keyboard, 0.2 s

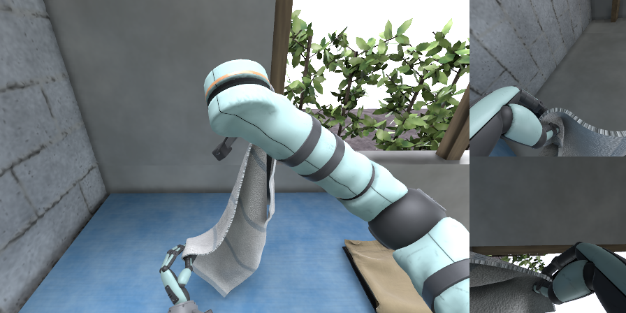R 72 138 438, 60 60 53, -31 -44 84, 0, tips 16 33 104, 17 44 105, 3 38 105. L -119 466 384, 29 -18 94, 88 43 -19, 0, tips 14 -37 102, 18 -44 105, 7 -46 104. Base. Head 0 26. Camera 1500, 0 47 88, 100 0 0

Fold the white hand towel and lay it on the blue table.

R> d4 f2 s1 i1 j2 L> a2 r6 w1 i1 e1 j4
